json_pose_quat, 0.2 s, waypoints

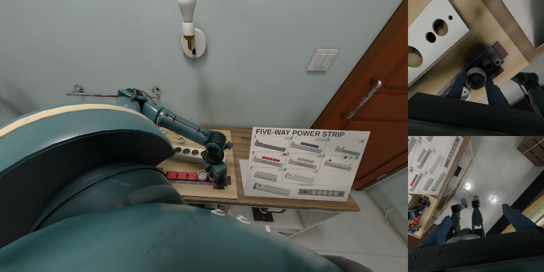R 368 -196 437, 0 0 -100, 0 -100 0, 110. L 323 259 57, 0 0 -100, -25 -97 0, 41. Base. Head 47 45. Camera 85 60 601, 48 52 -70, 73 -68 0
{"right": {"position": [0.368, -0.196, 0.437], "rotation": [0.000, -1.000, 0.000, 0.000], "gripper": 0.110}, "left": {"position": [0.323, 0.259, 0.057], "rotation": [0.001, -0.992, 0.124, -0.001], "gripper": 0.041}, "base": [0.000, 0.000, 0.000], "head": [0.824, 0.778]}

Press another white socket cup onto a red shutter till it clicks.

{"left": {"position": [0.323, 0.260, 0.055], "rotation": [0.002, -0.992, 0.124, 0.001], "gripper": 0.031}}
